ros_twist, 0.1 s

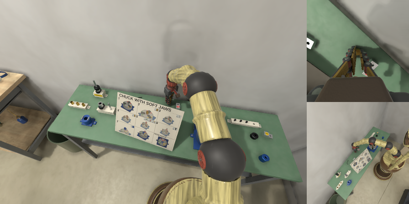R 713 222 30, 0 0 -100, 69 -72 0, 11. Base. Camera 53 210 921, 57 12 -81, 21 -98 0

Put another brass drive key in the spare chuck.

twist: {linear: {x: -0.013, y: -0.023, z: 0.138}, angular: {x: -0.01, y: 0.01, z: 0.17}}
gripper: {position: 0.000}
cmd_vel: {linear: {x: 0.000, y: 0.000}, angular: {z: 0.00}}
